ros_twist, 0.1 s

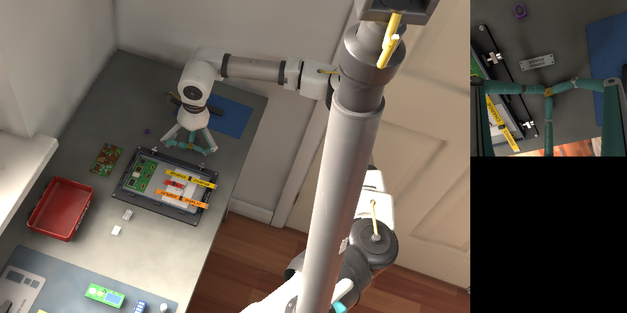R 627 -209 763, 0 0 -100, -25 -97 0, 14, tips 0 -14 167, 11 6 168, -12 7 168. Camera -29 344 2037, 37 -42 -83, -62 -77 11

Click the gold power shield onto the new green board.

twist: {linear: {x: 0.000, y: 0.000, z: 0.000}, angular: {x: 0.00, y: 0.00, z: 0.00}}
gripper: {position: 0.000}
thumb: {thumb_x: 0.000, thumb_y: 0.011, thumb_z: -0.010}
index: {index_x: -0.017, index_y: -0.008, index_z: -0.014}
middle: {middle_x: 0.016, middle_y: -0.010, middle_z: -0.010}
